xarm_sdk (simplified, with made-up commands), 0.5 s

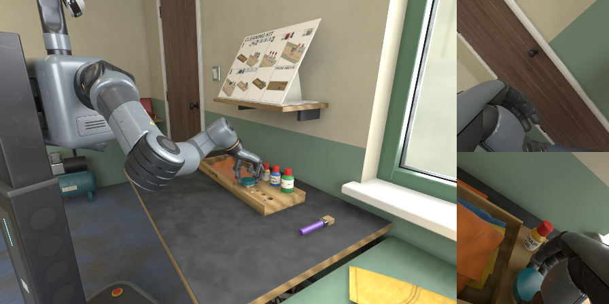R 418 -428 59, 0 0 -100, 80 -61 0, 42, tips 17 16 124, 26 74 125, 6 75 124, -14 43 57. L 431 262 93, 47 18 -86, -81 -30 -50, 25, tips 17 -26 123, 25 -67 124, 6 -67 124, -14 -67 121. Camera -308 -841 417, 79 54 -29, 56 -83 -1
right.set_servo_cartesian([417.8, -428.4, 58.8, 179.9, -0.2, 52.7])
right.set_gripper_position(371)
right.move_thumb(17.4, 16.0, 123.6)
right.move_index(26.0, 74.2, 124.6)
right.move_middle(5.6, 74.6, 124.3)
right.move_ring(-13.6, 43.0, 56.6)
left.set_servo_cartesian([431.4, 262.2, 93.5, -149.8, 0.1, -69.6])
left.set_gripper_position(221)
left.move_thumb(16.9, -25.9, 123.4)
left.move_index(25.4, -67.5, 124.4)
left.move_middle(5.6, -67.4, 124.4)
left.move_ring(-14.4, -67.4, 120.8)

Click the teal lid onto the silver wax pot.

right.set_servo_cartesian([418.0, -428.3, 52.6, 180.0, -0.2, 52.7])
right.set_gripper_position(238)
right.move_thumb(19.4, 45.0, 116.7)
right.move_index(25.2, 59.7, 121.6)
right.move_middle(5.6, 60.3, 120.3)
right.move_ring(-13.5, 43.1, 56.6)
left.set_servo_cartesian([431.8, 261.7, 93.7, -149.8, 0.2, -69.6])
left.set_gripper_position(220)
left.move_thumb(17.0, -25.6, 123.7)
left.move_index(26.0, -68.0, 124.8)
left.move_middle(5.6, -67.8, 124.3)
left.move_ring(-14.3, -67.7, 120.9)
